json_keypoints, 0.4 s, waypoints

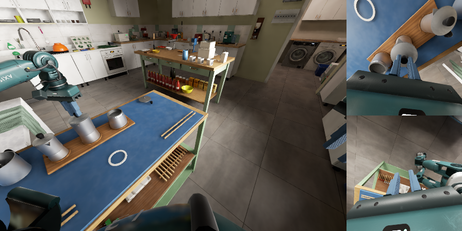R 330 -318 1092, -1 1 -100, -99 -11 1, 25. L 428 511 1006, 0 1 -100, -12 99 1, 18. Base. Head 11 39. Camera 113 16 1311, 77 15 -62, 19 -98 0
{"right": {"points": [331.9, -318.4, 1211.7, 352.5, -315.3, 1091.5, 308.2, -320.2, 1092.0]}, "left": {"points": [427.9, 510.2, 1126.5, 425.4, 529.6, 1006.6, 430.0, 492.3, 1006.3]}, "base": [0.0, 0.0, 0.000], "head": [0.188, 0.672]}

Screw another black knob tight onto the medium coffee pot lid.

{"right": {"points": [332.2, -318.1, 1211.7, 352.9, -315.0, 1091.4, 308.5, -320.0, 1092.0]}, "left": {"points": [427.8, 510.3, 1125.5, 423.5, 536.9, 1005.7, 431.8, 485.0, 1005.4]}}
